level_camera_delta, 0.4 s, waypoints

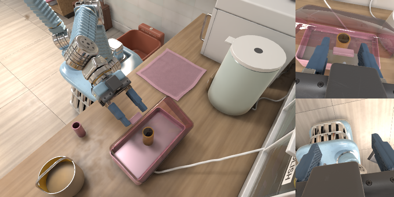R -768 518 724, 0 100 0, -77 0 64, 94. L -36 438 259, 65 46 -61, -68 0 -73, 54. Camera 577, 0 81 58, 100 0 0

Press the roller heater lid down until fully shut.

R500500500500500500500 L514449485500500500500
